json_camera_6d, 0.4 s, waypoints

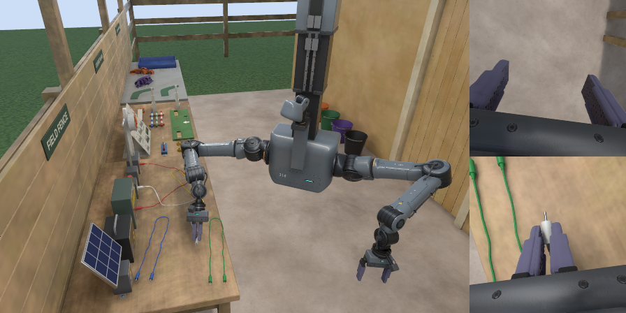R -169 366 1483, -2 99 -12, -100 -2 3, 12. L 560 495 1351, -11 91 40, -99 -10 -4, 94. Base. Camera 1127, 0 -87 -50
{"right": {"position": [-0.169, 0.366, 1.483], "rotation": [-0.029, -0.120, -0.992, -0.999, -0.015, 0.031], "gripper": 0.012}, "left": {"position": [0.560, 0.495, 1.351], "rotation": [-0.005, 0.399, -0.917, -0.994, -0.099, -0.038], "gripper": 0.094}, "base": [0.000, 0.000, 0.000]}

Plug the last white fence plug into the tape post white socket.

{"right": {"position": [-0.205, 0.274, 1.514], "rotation": [-0.081, -0.122, -0.989, -0.994, -0.062, 0.089], "gripper": 0.000}, "left": {"position": [0.560, 0.495, 1.351], "rotation": [-0.005, 0.399, -0.917, -0.994, -0.099, -0.038], "gripper": 0.094}, "base": [0.000, 0.000, 0.000]}
